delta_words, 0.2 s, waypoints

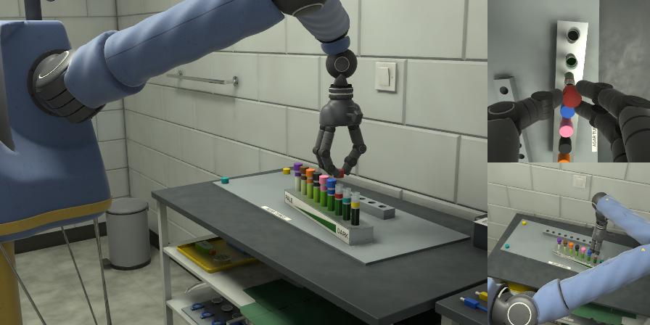R 237 349 1438, 0 100 -1, -94 0 -34, 13, tips 0 -18 175, 15 18 177, -15 18 178. Camera 523, -1 22 97, 100 3 0

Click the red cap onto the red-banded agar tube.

R down 5 tipaway 0 close 13t500518492i500487495m500484494
